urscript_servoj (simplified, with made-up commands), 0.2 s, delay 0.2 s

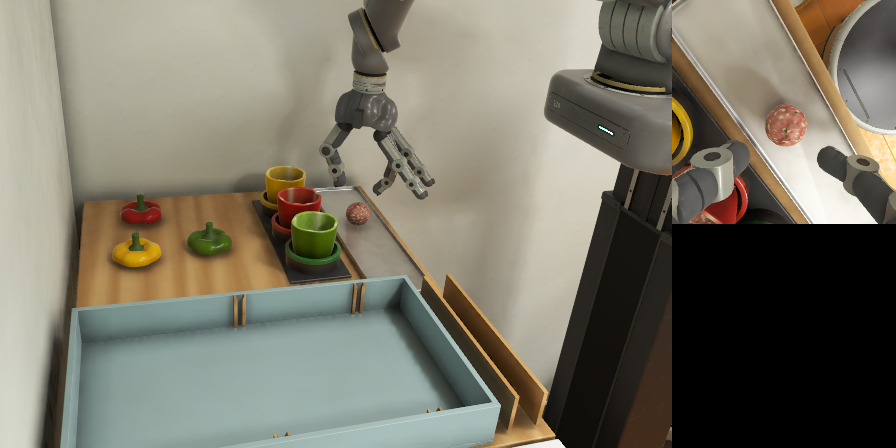R joints -15 57 -56 125 62 54 106, 414 -238 98, 1 0 -100, -82 57 -1, 53, tips 0 -39 176, 30 125 157, 0 37 178, -30 123 159. Torso joints 882. Camera 835 862 596, -29 -84 -45, -95 29 7
servoj([-0.2540, 0.9896, -0.9782, 2.1797, 1.0756, 0.9358, 1.8564])
rq_move(167)
set_thumb([0.000, -0.039, 0.176])
set_index([0.030, 0.125, 0.157])
set_middle([0.000, 0.037, 0.178])
set_ring([-0.030, 0.123, 0.159])
set_torso([0.882])

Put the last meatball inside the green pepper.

servoj([-0.2341, 1.0187, -0.9497, 2.1758, 1.1197, 0.9191, 1.8335])
rq_move(166)
set_index([0.030, 0.124, 0.158])
set_ring([-0.030, 0.125, 0.156])
